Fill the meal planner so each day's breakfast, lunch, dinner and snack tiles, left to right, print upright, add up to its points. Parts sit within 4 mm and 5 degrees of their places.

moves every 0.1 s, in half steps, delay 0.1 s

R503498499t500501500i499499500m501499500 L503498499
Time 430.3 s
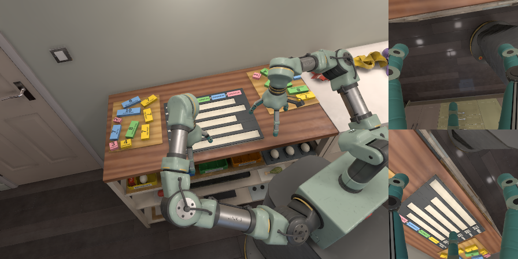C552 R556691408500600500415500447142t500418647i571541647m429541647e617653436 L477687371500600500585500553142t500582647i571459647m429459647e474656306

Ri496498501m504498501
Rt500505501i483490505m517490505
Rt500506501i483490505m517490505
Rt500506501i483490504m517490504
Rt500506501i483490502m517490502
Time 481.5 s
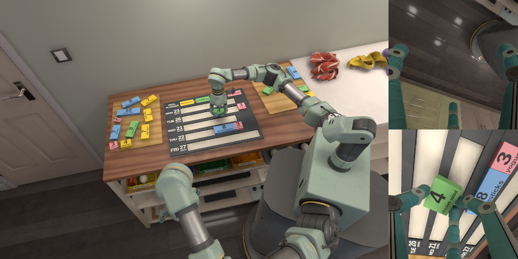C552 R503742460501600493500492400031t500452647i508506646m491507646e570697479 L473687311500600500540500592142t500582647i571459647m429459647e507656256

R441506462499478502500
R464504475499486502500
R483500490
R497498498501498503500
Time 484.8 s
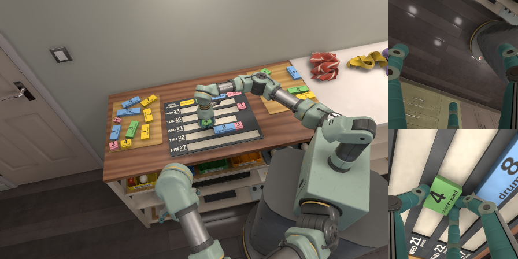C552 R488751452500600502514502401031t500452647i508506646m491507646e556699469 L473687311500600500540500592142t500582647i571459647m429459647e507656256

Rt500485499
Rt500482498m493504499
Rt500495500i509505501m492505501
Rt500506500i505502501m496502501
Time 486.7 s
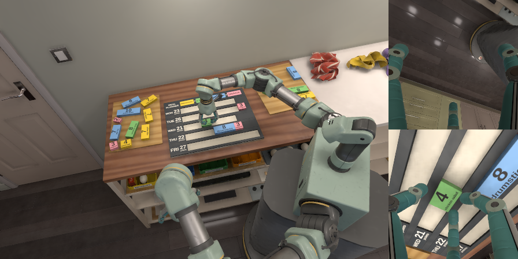C552 R492744456500600502518502402047t500447646i518511646m482511646e560695472 L473687311500600500540500592142t500582647i571459647m429459647e507656256

R591488596498472499500
R598492600498470499500
R600496601498470499500
R598498600500470500500
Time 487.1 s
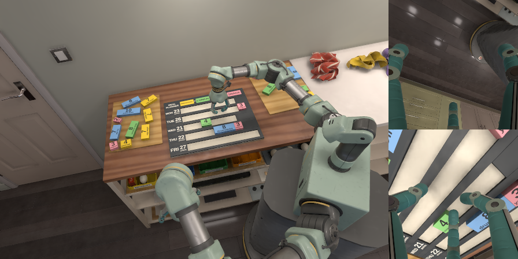C552 R508742473500600501535501406047t500447646i518511646m482511646e578692482 L474687311500600500540500592142t500582647i571459647m429459647e507656256

R597498602500470500500
R597496602500470500500
R597498602500470500500
R598496600500470500500
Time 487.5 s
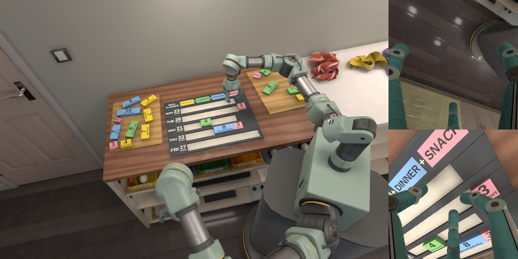C552 R526742492499600501552501415047t500447646i518511646m482511646e597692488 L474687311500600500540500592142t500582647i571459647m429459647e507656256

R598498600501470498500
R598498600501468498500
R596500599501468498500
R598502600501470498500
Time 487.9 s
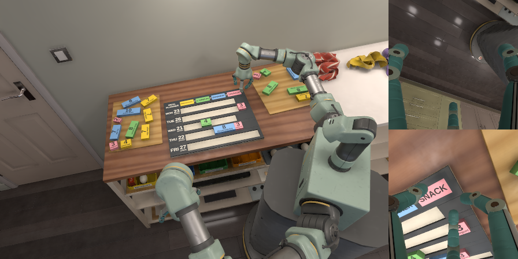C552 R545742512499600500568501427047t500447646i518511646m482511646e612692490 L474687311500600500540500592142t500582647i571459647m429459647e507656256

R598506600501470498500
R595510598500470500500
R585510587500472500500
R573510573501476498500
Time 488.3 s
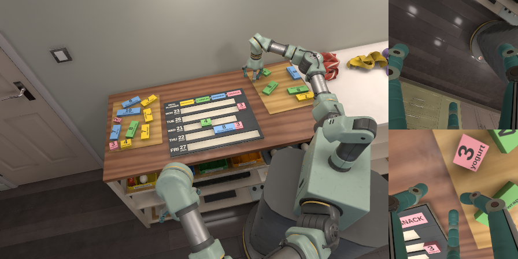C552 R561743529500600500580500440047t500447646i518511646m482511646e620693491 L474687311500600500540500592142t500582647i571459647m429459647e507656256

R551508550501482498500
R533504530
R516500512501494498500
R507498504
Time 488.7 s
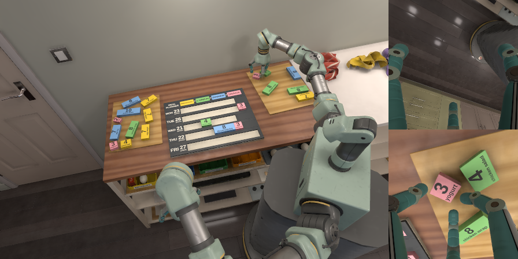C552 R574746543500600499588500452047t500447646i518511646m482511646e621693491 L474687311500600500540500592142t500582647i571459647m429459647e507656256

hold
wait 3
R500496496
R499494494
hold
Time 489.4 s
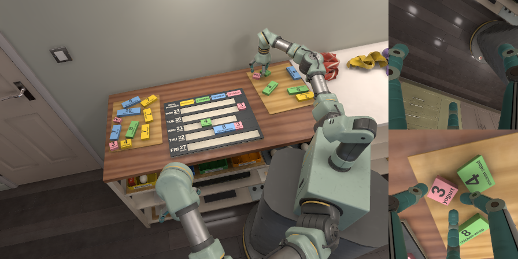C552 R574746544501600500588499453047t500447646i518511646m482511646e620693491 L474687311500600500540500592142t500582647i571459647m429459647e507656256

hold
hold
R502504497
R502514497501500503500
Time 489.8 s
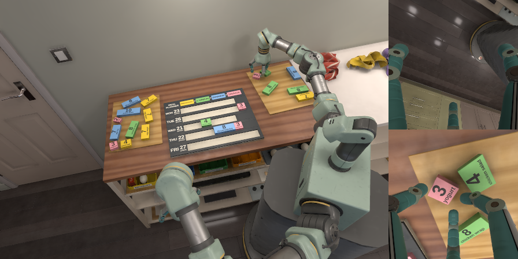C552 R574746543501600500588499453047t500447646i518511646m482511646e620693491 L474687311500600500540500592142t500582647i571459647m429459647e507656256

R502522497
R501522498
R499516497500500500500
R499510497
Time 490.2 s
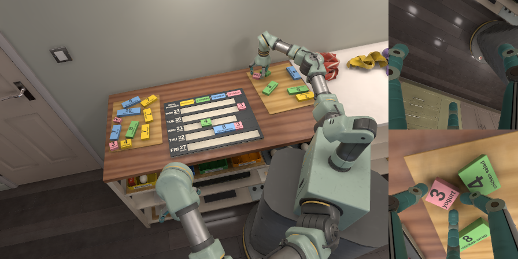C552 R574750543500600500588500453047t500447646i518511646m482511646e621695491 L474687311500600500540500592142t500582647i571459647m429459647e507656256

hold
hold
Ri501500500
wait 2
R502496497
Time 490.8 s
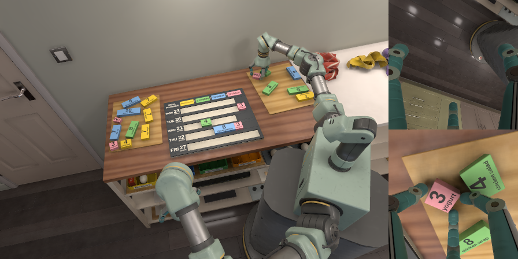C552 R574751543500600500588500453047t500447646i518511646m482511646e621696491 L474687311500600500540500592142t500582647i571459647m429459647e507656256

hold
Rt500506500i493496500m507495500
hold
Ri493496500m507496500
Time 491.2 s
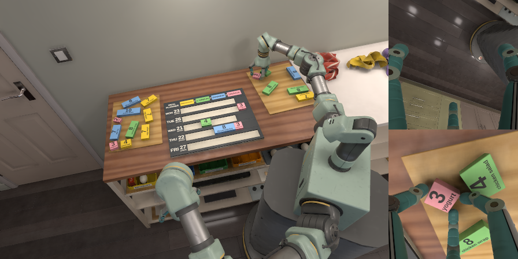C552 R574751543500600500588500453045t500448646i518510647m483510647e621696491 L474687311500600500540500592142t500582647i571459647m429459647e507656256

Rt500503500i494496499m506496499
Rt500505500i492495499m508495499
Rt500507500i492494499m508494498
Rt500510500i492494498m509493497
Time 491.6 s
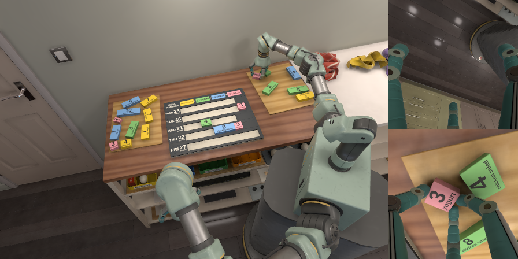C552 R574751543500600500588500453033t500451647i510507647m490507648e621696491 L474687311500600500540500592142t500582647i571459647m429459647e507656256

Rt500512499i493493496m507492495
Rt500514498i495494495m506492494
hold
hold
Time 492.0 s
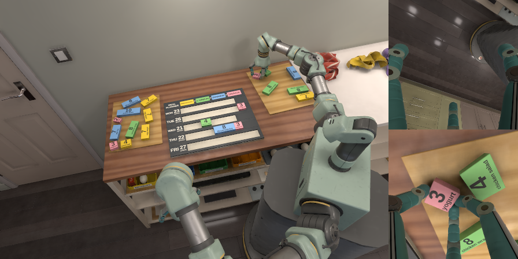C552 R574751543500600500588500453030t500451647i508506647m492506647e621696491 L474687311500600500540500592142t500582647i571459647m429459647e507656256

hold
R502488497
R502478497
R500466496
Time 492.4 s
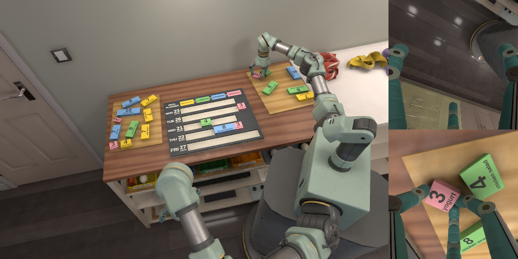C552 R574751543500600500588500453030t500452647i508506647m492506646e621695491 L474687311500600500540500592142t500582647i571459647m429459647e507656256

R494460491500504500500
R480458476500510500500
R464462459499520497500
R444470435499530497500
